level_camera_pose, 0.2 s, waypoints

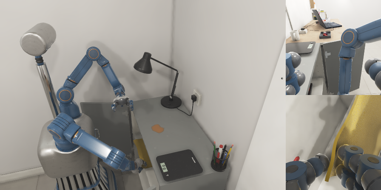R -52 1293 1044, 47 70 54, 46 -72 52, 9, tips 0 -17 116, 16 14 120, -15 14 120. L -158 792 1105, 21 8 -97, -98 0 -21, 82, tips 0 53 116, 15 -51 117, -15 -51 117. Camera 1760, -2 53 85, 100 4 0
R487823511547570554546428552009t500500500i500500500m500500500 L460698526521508403402500479082t500500500i500500500m500500500

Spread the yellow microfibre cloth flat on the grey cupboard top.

R487823511547570554546428552000t500506500i500492499m500492499
